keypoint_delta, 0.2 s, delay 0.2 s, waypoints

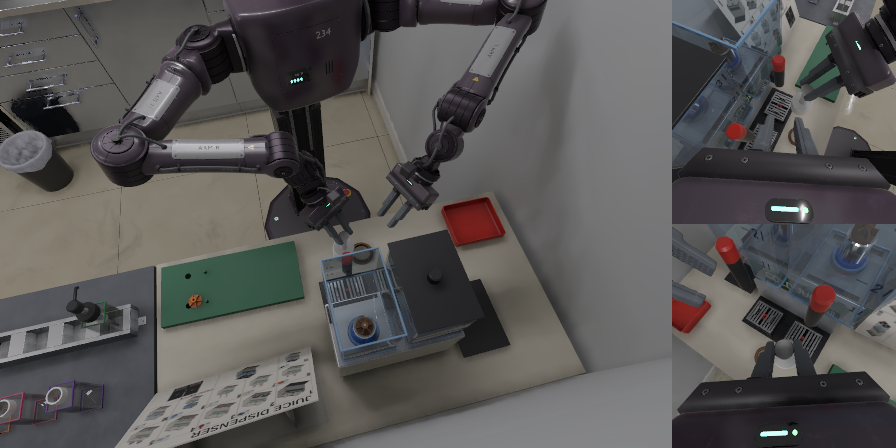R -1 833 410, 46 80 -39, -65 0 -76, 26. L 105 772 426, -52 75 -40, -57 4 82, 28. Base. Camera 1068, -2 88 47, 100 2 0

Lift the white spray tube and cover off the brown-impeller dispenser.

R457582522491498489507499509 L444432433495504538479506529 B500501500
